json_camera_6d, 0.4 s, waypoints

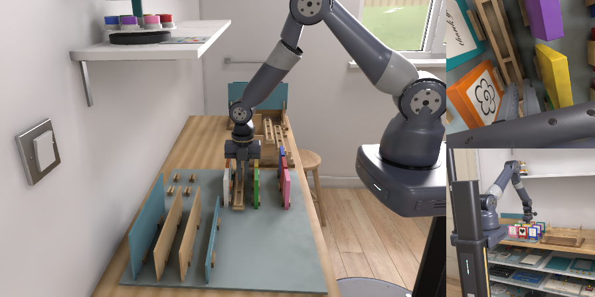R 63 91 1089, 2 92 40, 100 1 -8, 10. Base. Camera 581, -2 -91 -40
{"arm": {"position": [0.063, 0.091, 1.089], "rotation": [0.077, -0.398, 0.914, 0.997, 0.010, -0.080], "gripper": 0.010}, "base": [0.000, 0.000, 0.000]}

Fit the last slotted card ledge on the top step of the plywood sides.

{"arm": {"position": [0.065, 0.110, 1.097], "rotation": [0.077, -0.399, 0.914, 0.997, 0.010, -0.079], "gripper": 0.010}, "base": [0.000, 0.000, 0.000]}
